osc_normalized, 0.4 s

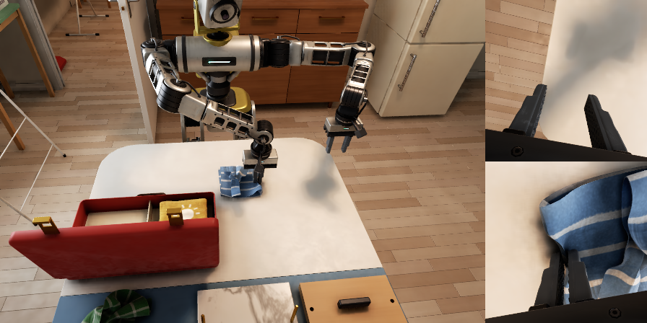R 393 113 14, 0 -2 -100, 0 -100 2, 7. L 366 387 116, 0 0 -100, 0 -100 0, 45. Base. Camera 1170 -54 841, -72 10 -68, 11 99 3

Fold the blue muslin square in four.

[-0.002, -0.008, 0.000, 0.000, 0.000, 0.000, 0.86, 0.000, 0.000, 0.000, 0.000, 0.000, 0.000, 0.18, 0.000, 0.000, 0.000]
